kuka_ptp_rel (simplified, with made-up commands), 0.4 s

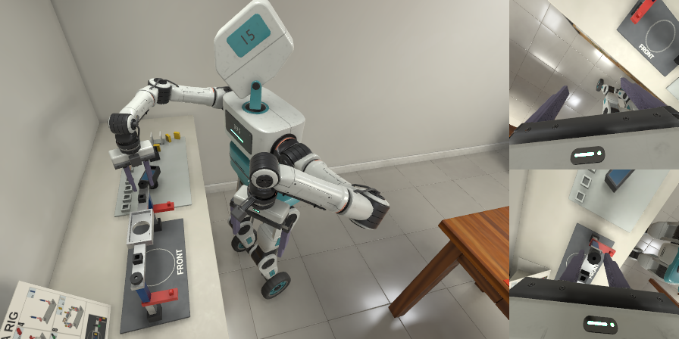R joints 108 10 -94 66 -74 96 -33, 523 -35 275, 0 0 -100, -100 0 0, 48. L joints 168 79 -135 111 -66 115 -119, 316 415 349, 0 0 -100, 48 -88 0, 128. Torso joints 398. Base. Camera 571 753 989, -42 -61 -67, -85 53 4

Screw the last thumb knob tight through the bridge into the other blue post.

R: PTP_REL {A1 -2.11, A2 0.35, A3 3.72, A4 0.41, A5 -3.16, A6 1.82, A7 -48.87}
L: PTP_REL {A1 0.02, A2 -0.06, A3 0.03, A4 -0.07, A5 0.05, A6 0.03, A7 -0.01}
